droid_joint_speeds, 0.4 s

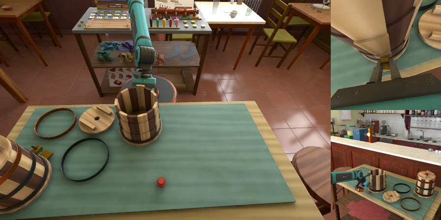R joints -30 -20 129 -16 37 -154, 513 222 78, 57 14 -81, 24 -97 0, 20. Base. Camera 1002 485 661, -62 -18 -76, -32 95 3

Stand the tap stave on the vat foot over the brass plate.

[0.00, -0.01, 0.00, 0.00, 0.00, 0.00, 0.70, 0.000, 0.000, 0.000]
